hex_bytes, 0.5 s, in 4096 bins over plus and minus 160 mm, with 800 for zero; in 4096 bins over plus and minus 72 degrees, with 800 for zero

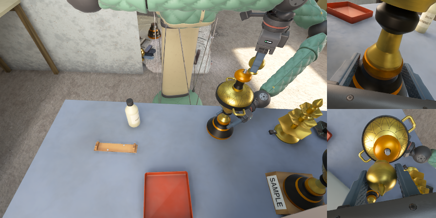R 301 364 479, 0 100 -1, 46 1 89, 47. L 295 720 505, -87 28 -40, -42 0 91, 73. Base. Camera 792, 0 78 62, 100 0 0

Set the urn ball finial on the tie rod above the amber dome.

80F7FA80F800800800A9F800800800800800800563800800800
